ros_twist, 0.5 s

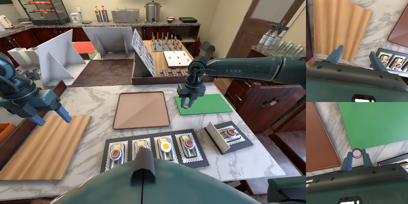R 476 -199 69, 0 0 -100, 2 -100 0, 29. L 358 330 149, 1 -1 -100, 7 -100 1, 80. Base. Camera 110 -5 467, 70 -5 -71, -7 -100 0

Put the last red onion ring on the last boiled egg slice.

right_twist: {linear: {x: -0.220, y: 0.152, z: 0.020}, angular: {x: 0.00, y: 0.00, z: 0.00}}
right_gripper: {position: 0.027}
left_twist: {linear: {x: 0.000, y: 0.000, z: 0.000}, angular: {x: 0.00, y: 0.00, z: 0.00}}
left_gripper: {position: 0.080}
cmd_vel: {linear: {x: 0.000, y: 0.000}, angular: {z: 0.000}}
